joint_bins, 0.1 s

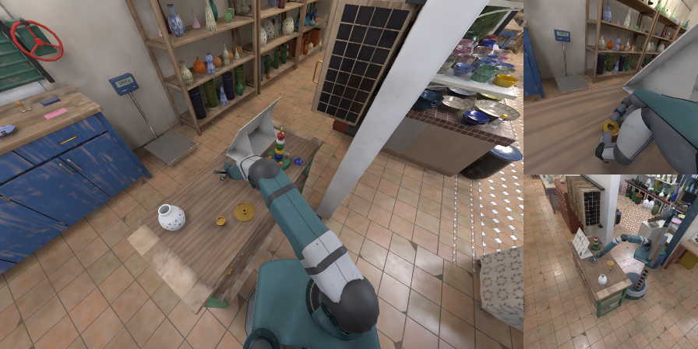R joints -38 72 69 -8 44, 623 491 31, -4 50 -87, 100 9 0, 13, tips 18 27 107, 17 65 108, 6 44 68. Torso joints 681. Base. Head 7 52. Camera 15 183 846, 61 7 -79, 12 -99 0

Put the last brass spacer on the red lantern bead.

132 116 141 126 128 0 128 128 128 128 128 128 128 128 127 128 128 128 128 128 128
